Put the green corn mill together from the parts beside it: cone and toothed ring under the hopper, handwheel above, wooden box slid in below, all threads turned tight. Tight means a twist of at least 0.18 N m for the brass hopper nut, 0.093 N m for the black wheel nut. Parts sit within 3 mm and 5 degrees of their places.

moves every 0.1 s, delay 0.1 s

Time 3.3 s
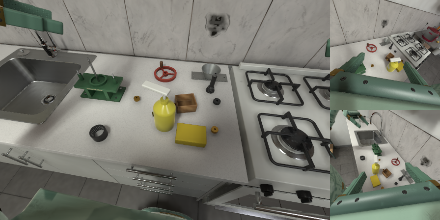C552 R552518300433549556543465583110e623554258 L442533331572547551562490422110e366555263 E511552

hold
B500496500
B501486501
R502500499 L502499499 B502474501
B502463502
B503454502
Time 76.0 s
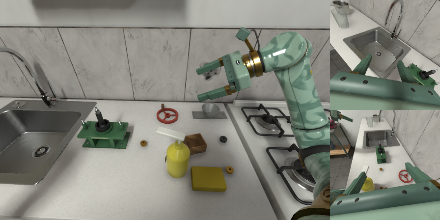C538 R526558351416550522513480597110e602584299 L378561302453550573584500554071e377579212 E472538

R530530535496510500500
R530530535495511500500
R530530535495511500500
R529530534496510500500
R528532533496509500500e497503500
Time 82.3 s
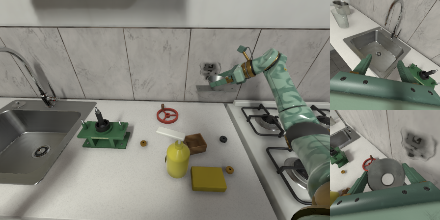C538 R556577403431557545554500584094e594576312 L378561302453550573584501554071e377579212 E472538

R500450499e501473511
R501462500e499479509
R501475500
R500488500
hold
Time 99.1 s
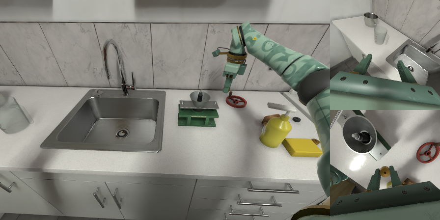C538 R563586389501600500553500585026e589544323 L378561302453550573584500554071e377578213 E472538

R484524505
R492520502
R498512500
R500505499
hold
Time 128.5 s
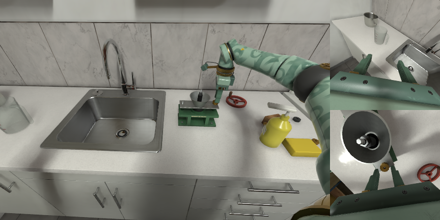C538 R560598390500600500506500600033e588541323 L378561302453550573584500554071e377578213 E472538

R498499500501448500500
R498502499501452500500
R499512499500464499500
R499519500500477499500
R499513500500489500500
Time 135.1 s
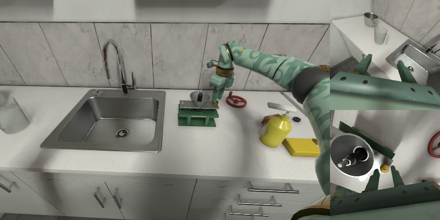C538 R559599390500600500573500569033e588543324 L378561302453550573584500554071e377578213 E472538

R500513499500499500500
R500504500
hold
hold
R500499499500500500483
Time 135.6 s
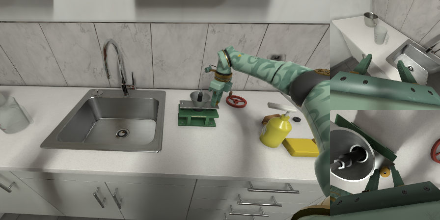C538 R559604390500600500571500571033e588545323 L378561302453550573584500554071e377578213 E472538

hold
hold
hold
R500499500500505500500
R500499500500524500500
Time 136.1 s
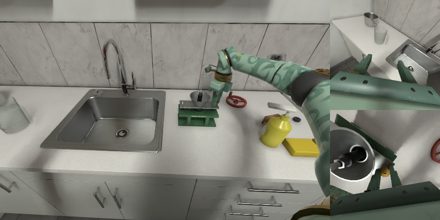C538 R559604390500600500571500570026e588545323 L378561302453550573584500554071e377578212 E472538

R500499500500543500500
R500500500500550501500
R500500500500551501500
R500500500500551501500
R500500500500552501500
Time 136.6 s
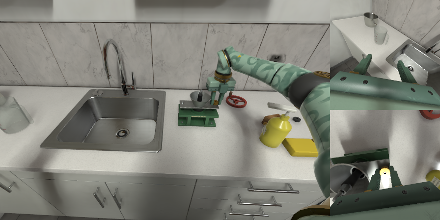C538 R559604390500600500599500485026e588547323 L378561302453550573584500554071e377578213 E472538

R500500500500552501500
R500500500500551501500
R501500500500551501500
R501500500500551501500
R501500500500551501500
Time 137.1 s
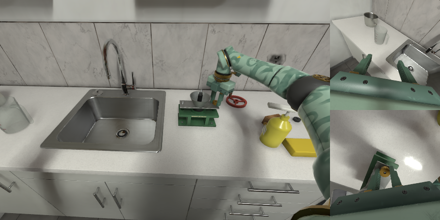C538 R559604390500600500551500414026e588548323 L378561302453550573584500554071e377578213 E472538

R501500500500552501500
R501500499500551500500
R501500499500549500500
R501500499500542500500
R501500499500533500500
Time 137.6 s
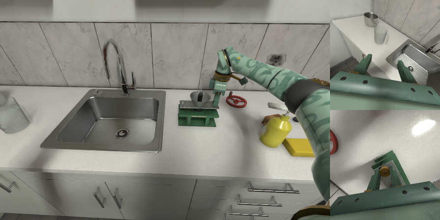C538 R559604390500600500460500408026e588551323 L378561302453550573584500554071e377578212 E472538

R501500499500522500500
R501500499500513500500
R501500499500507500500
hold
hold
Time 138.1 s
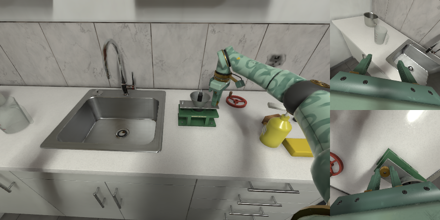C538 R559604390500600500433500426026e587552323 L378561302453550573584500554071e377578212 E472538

R501500499500499500510
R501500499500499500505
hold
hold
R500497499500498500500
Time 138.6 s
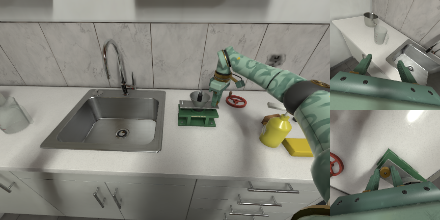C538 R559604390500600500433500425031e587552323 L378561302453550573584500554071e377578213 E472538

R500487499500491500500
R501480499500481500500
R501485500500466500500
R502495500500455500500
R502500499500451500500
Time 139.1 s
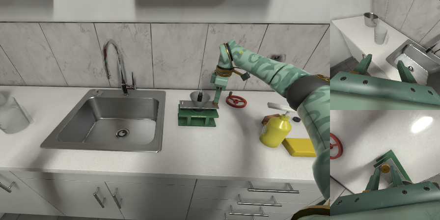C538 R560598390500600500476500403031e588548323 L378561302453550573584500554071e377578213 E472538

R502500499501450500500
R501498500501450500500
R500497500500450499500
R500497500500449499500
R500497500500449500500
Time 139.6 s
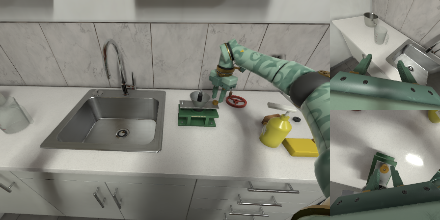C538 R560598390500600500559500419031e588546323 L378561302453550573584500554071e377578213 E472538

R500498499500450500500
R500498499500451500500
R501497499500450500500
R500497500500449500500
R500498500501449500500
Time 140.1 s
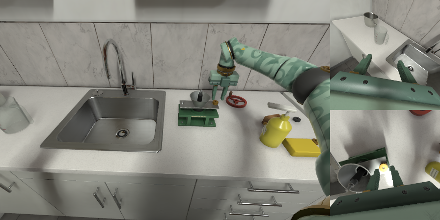C538 R560596390500600500599500512031e588543323 L378561302453550573584500554071e377578213 E472538

R500497500501450500500
R500497499500450499500
R500497499500450499500
R500498499500450500500
R500498500500450500500
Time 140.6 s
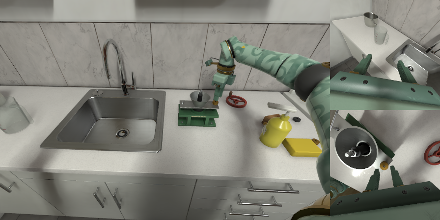C538 R560595390500600500547500588031e589540323 L378561302453550573584500554071e377578213 E472538

R500497500500450500500
R500497500500450500500
R501497500500450500500
R500498499500449500500
R500497499500450500500
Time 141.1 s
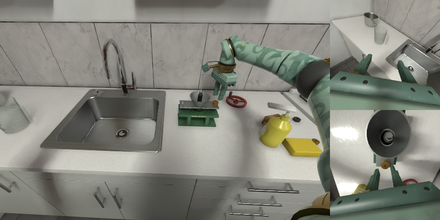C538 R560594390500600500455500589031e588538323 L378561302453550573584500554071e377578213 E472538

R500496499500455499500
R499493499500474499500
R498488500
R498481500500499500500
R498477499
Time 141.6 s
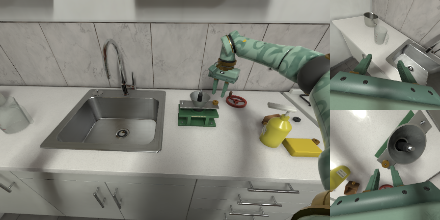C538 R559589390500600500422500562031e588535323 L378561302453550573584500554071e377578212 E472538

R499479499
R500485500
R500493500
hold
hold
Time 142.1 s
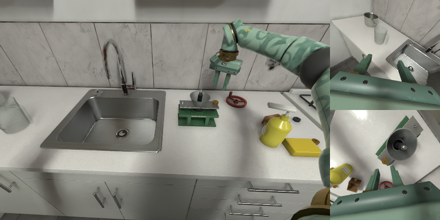C538 R559582390500600500422500562031e587532323 L378561302453550573584500554071e377578213 E472538

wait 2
B499496502
B496491505
B493485508
R502499499 B491478511
B490473514
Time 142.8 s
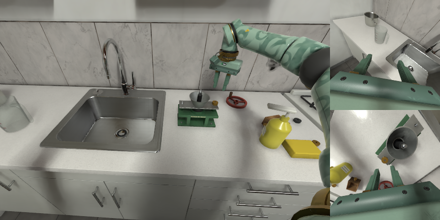C538 R559582390500600500422500562031e587532323 L378561302453550573584500554071e377578212 E472538

B488469517
B486464519
B484461520
B483458522
B483455523
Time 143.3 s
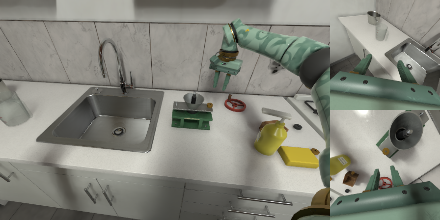C538 R559582390500600500422500562031e589532324 L378561302453550573584500554071e380578212 E472538

B483454524
B483455524
B483456523
B483458522
B484460521
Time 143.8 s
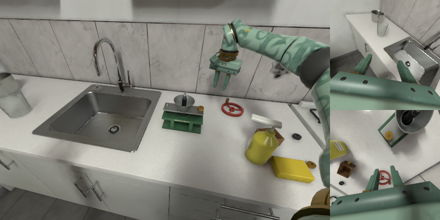C538 R559582390500600500422500562031e588532324 L378561302453550573584500554071e379578212 E472538

B485462520
B487467518
B489472515
B491476512
B493482509
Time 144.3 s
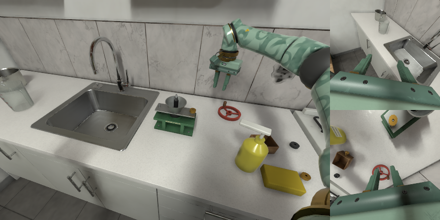C538 R559582390500600500422500562031e587532323 L378561302453550573584501554071e377578212 E472538

B495489506
B497495503
hold
hold
hold
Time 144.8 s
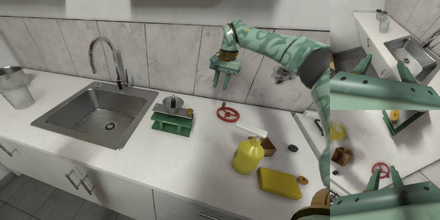C538 R559582390500600500422500562031e587532323 L378561302453550573584500554071e377578213 E472538

hold
hold
hold
R504499494500500500519
R511499486500501500500
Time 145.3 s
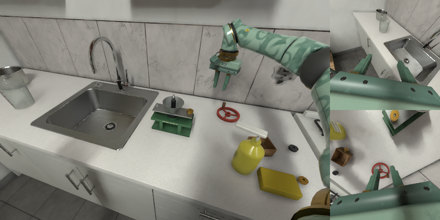C538 R559582390500600500422500562031e587532323 L378561302453550573584500554071e377578213 E472538

R519499476
R525499467500501500500
R528499462500502500500
R530500461500502500500
R531500460499502500500
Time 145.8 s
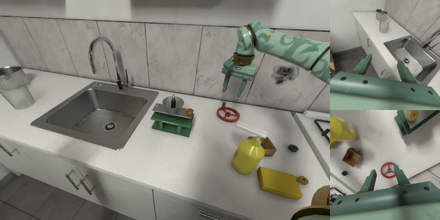C538 R571582374500600501423500564050e608536308 L378561302453550573584500554071e377578212 E472538

R531500459499502500500
R531499459499502500500
R531499459499503500500
R531500459
R531501460499502500500
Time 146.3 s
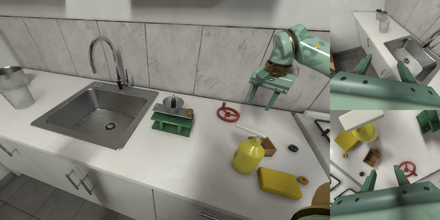C538 R588582352500600501426499567050e623546287 L378561302453550573584500554071e377578213 E472538

R531502460499502500500e517509458
R530504461499502499500e515501455
R527513464499502499500e511496455 Le500499498
R525522468499502500500e508496455
R522530472
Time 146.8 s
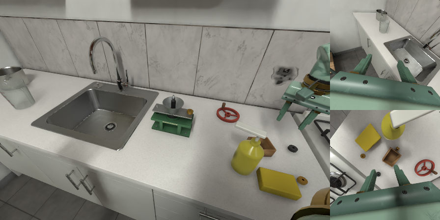C538 R604587331500600500429500570050e630548263 L378561302453550573584500554071e377579213 E472538

R520535475500501500500
R519538475500501500500e500506465
R519538475500501500500e498505470
R519536476500502500500e497506472
R517534478e497500476
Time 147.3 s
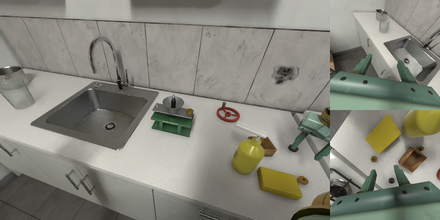C538 R615606317500600500430500572050e630551245 L378561302453550573584500554071e377578213 E472538

R513525483
R508516489e499496490
R503507495
hold
hold
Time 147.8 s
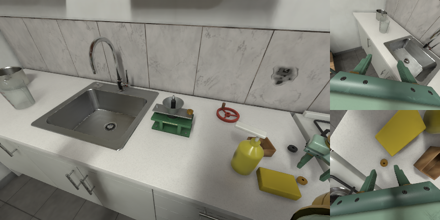C538 R620618311500600500431499572050e629551240 L378562302453550573584500554071e377579212 E472538

hold
R500502500
R500505500
R500510499e500499503
R500513499e501495503
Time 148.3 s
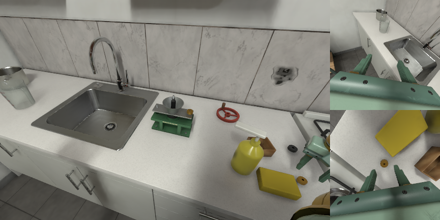C538 R620620310500600500431500572050e629551240 L378561302453550573584501554071e377579212 E472538

R499516499
R499517498
R500517498
R500514499
R499511500
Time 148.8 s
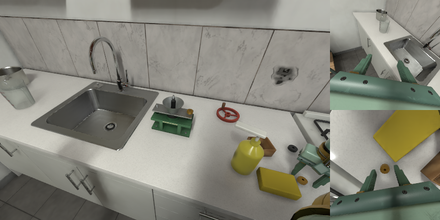C538 R619629310500600500431500572050e629552241 L378562302453550573584500554071e377579212 E472538

R499507499
R500503499
hold
hold
R500499500500500500468
hold
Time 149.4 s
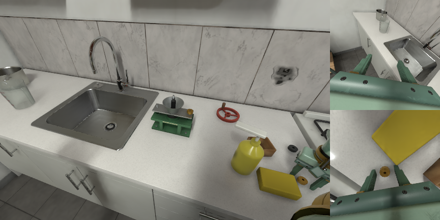C538 R619631310500600500431500572050e629552242 L378562302453550573584500554071e377579212 E472538

hold
hold
hold
hold
R500490500500500500490e500498496
R500480499e499496496
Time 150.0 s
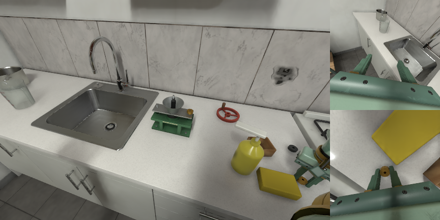C538 R619630310500600500431500572025e629552242 L378562302453550573584500554071e377579212 E472538

R500477499e500491496
R500478500e500492497
R500486500
hold
hold
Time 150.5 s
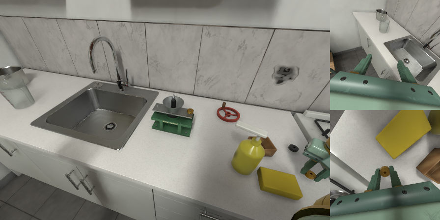C538 R619620309500600500431500572025e629548239 L378561302453550573584500554071e377578213 E472538

R500500500
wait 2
R495494500500501500500
R488486500
R478476501500502500500
R471468502500503500500e501494506
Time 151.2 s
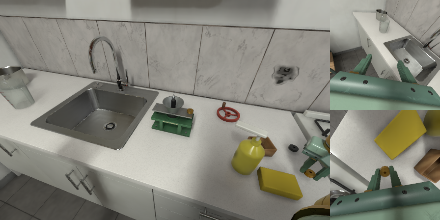C538 R616616310500600500432500573025e629546240 L378561302453550573584501554071e377578213 E472538

R467464502500503500500e502493508
R465462501500503500500e502493512
R465462501499503500500e503494517
R465462502499503501500e502495523
R465462502500503501500e501494526
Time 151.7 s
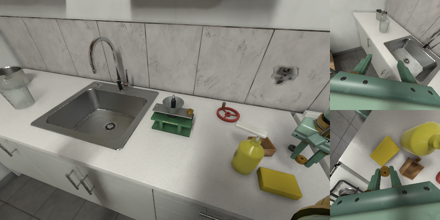C538 R597596311501600500436500577025e630543248 L378561302453550573584501554071e377579213 E472538

R464462502500504501500e501497531
R464462502500504501500
R464465504500503501500
R463473510499504501500
R461481517499505501500
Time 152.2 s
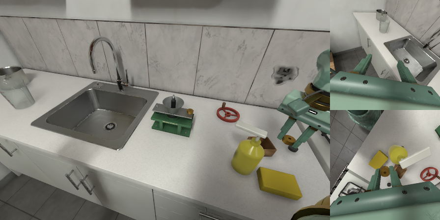C538 R577576313500600501442500581025e629540270 L378561302453550573584501554071e377578213 E472538

R459490524500506500500
R458496528500506500500
R458499530500506501500
R458500530501507501500
R458500530501507501500
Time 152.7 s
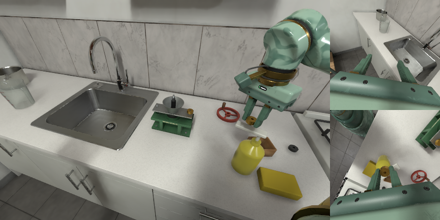C538 R557572325501600499450501587025e619540295 L378561302453550573584501554071e377578212 E472538

R457500531501507501500e464502541
R458500531501506500500e463500536
R459501531501506500500e461499532
R461504532501506500500
R462508534501505501500
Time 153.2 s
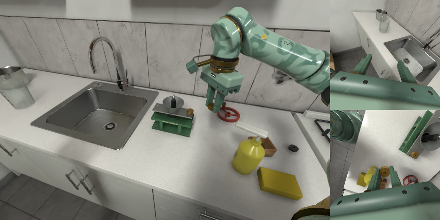C538 R532573343501600499463501593025e593541321 L378561302453550573584501554071e377578213 E472538

R464511535501504501500
R466514535501503500500
R466515535501503500500
R465514536501504501500
R465514536501504501500
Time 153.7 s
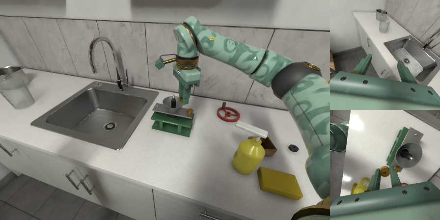C538 R511580362501600499470501595025e570543330 L378561302453550573584501554071e377578213 E472538

R466515536502503500500
R467515536502503500500
R468515534501503500500
R475517527501502500500
R482519520502502500500
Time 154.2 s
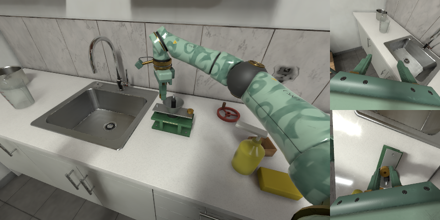C538 R493588380501600498476502597025e542543331 L378561302453550573584501554071e377578213 E472538

R492518512
R499513505
R502506502
hold
hold
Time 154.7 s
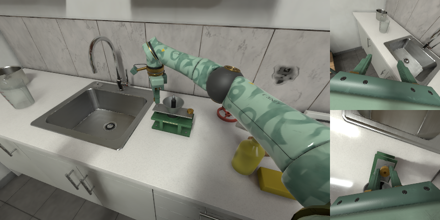C538 R489595385501600500478500598025e537546330 L378561302453550573584500554071e377578212 E472538

hold
R500500500
R501502500501500500500
R501504500
R501504501
R500503500
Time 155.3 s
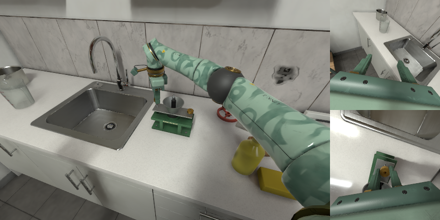C538 R489597385501600501478499598025e537547330 L378561302453550573584500554071e377578213 E472538

R500503500
R500504500
R500504500
R501503499
R501502499
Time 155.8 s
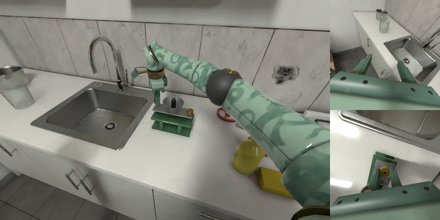C538 R489599385501600501478499598025e537548330 L378561302453550573584500554071e377578212 E472538

R501501500500501500500
R500500500500504500500
R500499500500501500500
R500499500500495500500
R499500500
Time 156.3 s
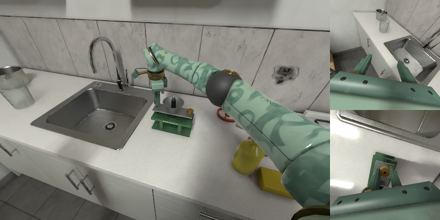C538 R489599385501600501479499598025e537548330 L378561302453550573584500554071e377578213 E472538

R499500499500503500500
hold
R500501499500497500500
R501501499
R501501499500503500500
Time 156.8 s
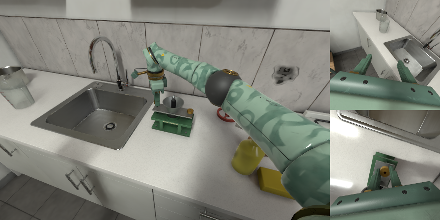C538 R489600385501600501476499597025e537548330 L378561302453550573584500554071e377578213 E472538

R501501500500505500500
R500501500500500500500
R500502500
R500503500501498500500
R500503500
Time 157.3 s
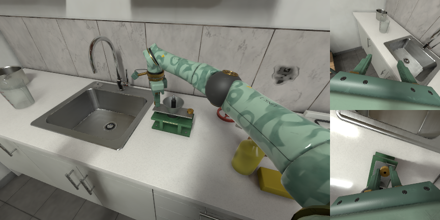C538 R489601385501600501478499598025e537549330 L378561302453550573584500554071e377578213 E472538

R500503499500500500500
R500503499
R500501500
hold
hold
R500500500500522501500
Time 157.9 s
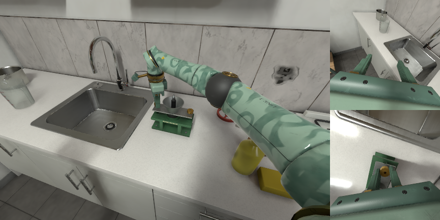C538 R489602385501600501478499598025e537549330 L378561302453550573584500554071e377578213 E472538

R500500500500545501500
R500500500501552501500
R500500500501551501500e501499500
R500500500501552501500
R500500500501553501500
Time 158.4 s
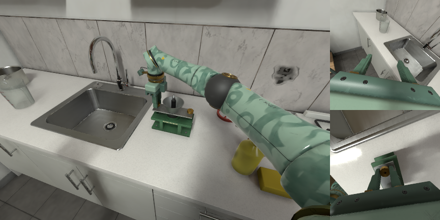C538 R489603385501600500557499582025e536550330 L378561302453550573584500554071e377578212 E472538

R500500500501553501500e502500501
R500500501501552500500
R500500501501552500500
R500500501501552501500
R500500501501553501500e504499501
